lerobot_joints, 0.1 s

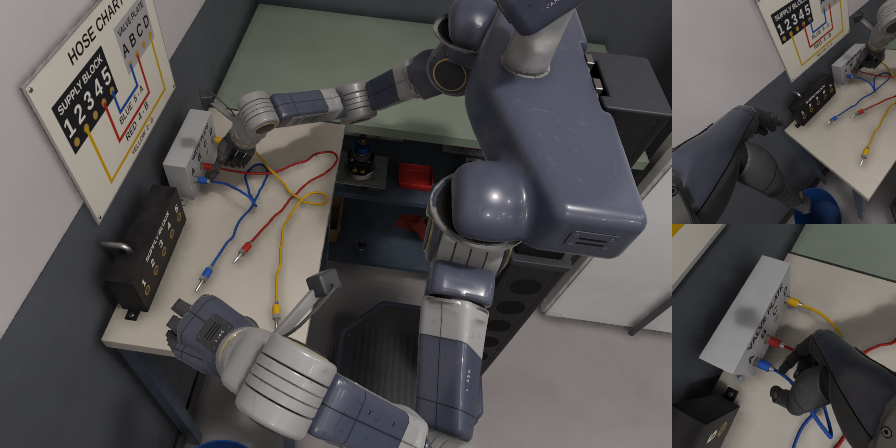R joints 23 49 -63 89 17 -100 141, 574 -116 97, 47 40 -79, 9 -91 -41, 9, tips 15 30 124, 15 64 125, 6 43 74, -10 40 66, -22 39 59. L joints 84 67 -37 101 99 -104 -8, 377 369 324, 3 -27 -96, -91 40 -14, 96, tips 15 12 123, 21 -106 124, 4 -106 125, -13 -107 122, -28 -104 102. Torso joints 632. Base. Camera 236 620 909, 4 -61 -79, -99 -13 5
{"right_j1.pos": 22.8, "right_j2.pos": 48.6, "right_j3.pos": -62.8, "right_j4.pos": 89.2, "right_j5.pos": 16.6, "right_j6.pos": -100.1, "right_j7.pos": 140.7, "right_grip.pos": 9, "right_thumb_x.pos": 15.2, "right_thumb_y.pos": 29.8, "right_thumb_z.pos": 124.2, "right_index_x.pos": 15.2, "right_index_y.pos": 63.8, "right_index_z.pos": 125.4, "right_middle_x.pos": 5.8, "right_middle_y.pos": 43.3, "right_middle_z.pos": 73.9, "right_ring_x.pos": -9.9, "right_ring_y.pos": 40.4, "right_ring_z.pos": 66.0, "right_little_x.pos": -21.7, "right_little_y.pos": 39.5, "right_little_z.pos": 59.2, "left_j1.pos": 84.0, "left_j2.pos": 67.2, "left_j3.pos": -36.8, "left_j4.pos": 100.6, "left_j5.pos": 98.7, "left_j6.pos": -103.8, "left_j7.pos": -7.6, "left_grip.pos": 100, "left_thumb_x.pos": 15.1, "left_thumb_y.pos": 12.0, "left_thumb_z.pos": 123.1, "left_index_x.pos": 21.1, "left_index_y.pos": -105.7, "left_index_z.pos": 124.2, "left_middle_x.pos": 4.0, "left_middle_y.pos": -106.2, "left_middle_z.pos": 125.3, "left_ring_x.pos": -12.5, "left_ring_y.pos": -106.9, "left_ring_z.pos": 121.5, "left_little_x.pos": -28.1, "left_little_y.pos": -104.4, "left_little_z.pos": 102.2, "t1.pos": 631.8, "forward.pos": 0.0, "left.pos": 0.0, "turn_left.pos": 0.0}

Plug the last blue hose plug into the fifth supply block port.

{"right_j1.pos": 22.5, "right_j2.pos": 49.0, "right_j3.pos": -65.1, "right_j4.pos": 90.9, "right_j5.pos": 16.4, "right_j6.pos": -98.8, "right_j7.pos": 135.4, "right_grip.pos": 9, "right_thumb_x.pos": 15.3, "right_thumb_y.pos": 29.2, "right_thumb_z.pos": 124.3, "right_index_x.pos": 14.6, "right_index_y.pos": 63.9, "right_index_z.pos": 125.3, "right_middle_x.pos": 5.7, "right_middle_y.pos": 43.4, "right_middle_z.pos": 74.1, "right_ring_x.pos": -9.9, "right_ring_y.pos": 39.9, "right_ring_z.pos": 66.4, "right_little_x.pos": -21.6, "right_little_y.pos": 39.5, "right_little_z.pos": 59.4, "left_j1.pos": 84.0, "left_j2.pos": 67.2, "left_j3.pos": -36.8, "left_j4.pos": 100.6, "left_j5.pos": 98.7, "left_j6.pos": -103.8, "left_j7.pos": -7.6, "left_grip.pos": 100, "left_thumb_x.pos": 15.1, "left_thumb_y.pos": 12.0, "left_thumb_z.pos": 123.1, "left_index_x.pos": 21.1, "left_index_y.pos": -105.7, "left_index_z.pos": 124.2, "left_middle_x.pos": 4.0, "left_middle_y.pos": -106.2, "left_middle_z.pos": 125.3, "left_ring_x.pos": -12.5, "left_ring_y.pos": -106.9, "left_ring_z.pos": 121.5, "left_little_x.pos": -28.1, "left_little_y.pos": -104.4, "left_little_z.pos": 102.2, "t1.pos": 631.8, "forward.pos": 0.0, "left.pos": 0.0, "turn_left.pos": 0.0}
